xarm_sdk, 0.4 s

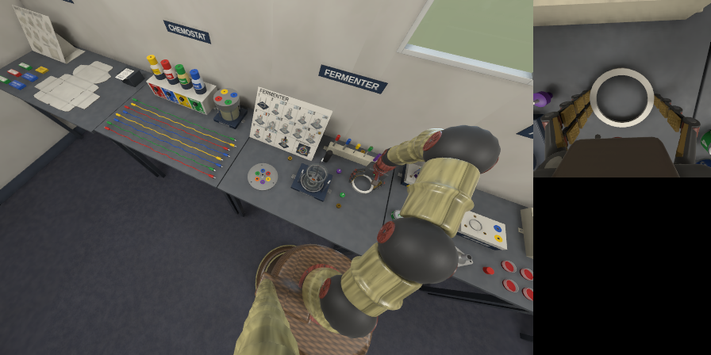R 629 -112 789, 0 0 -100, -3 -100 0, 117. Base. Camera 37 215 1722, 40 17 -90, 40 -92 0
arm.set_servo_cartesian([629.3, -112.0, 788.6, -179.9, 0.1, -1.9])
arm.set_gripper_position(751)
base.move(0.0, 0.0, 0.0)

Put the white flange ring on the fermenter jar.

arm.set_servo_cartesian([618.7, -87.0, 833.7, -179.9, 0.2, -2.7])
arm.set_gripper_position(734)
